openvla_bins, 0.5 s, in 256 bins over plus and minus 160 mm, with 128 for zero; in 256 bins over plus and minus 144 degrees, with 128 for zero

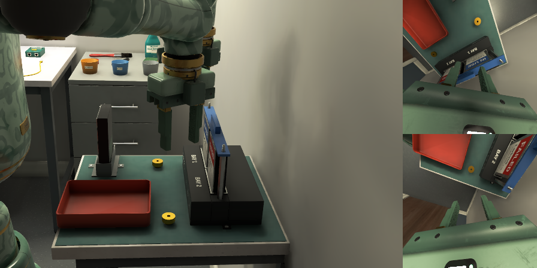R -38 9 796, -5 92 39, 78 -21 59, 51. L -13 -87 1006, -6 91 40, 58 -29 76, 42. Base. Camera 1356, 5 -92 -39

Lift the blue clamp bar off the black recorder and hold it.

136 137 109 127 151 138 126 160 143 105 126 161 143 91 128 128 128
